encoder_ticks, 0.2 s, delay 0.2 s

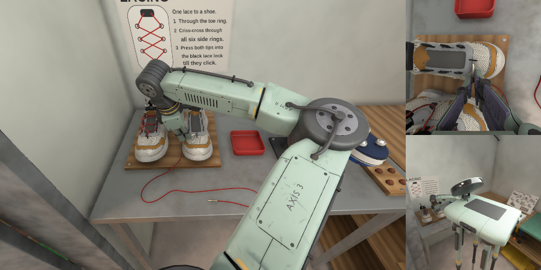R joints 65 107 -80 114 91 -96 -30, 706 -103 102, 21 -27 -94, -96 15 -25, 5. Torso joints 598. Base. Head -17 41. Camera 236 -25 516, 72 -22 -66, -29 -96 0
2786,3270,1138,3343,3079,954,1709,5,598,0,0,2048,1853,2518

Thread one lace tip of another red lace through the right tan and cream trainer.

2795,3268,1140,3344,3078,953,1701,0,598,0,0,2048,1854,2518
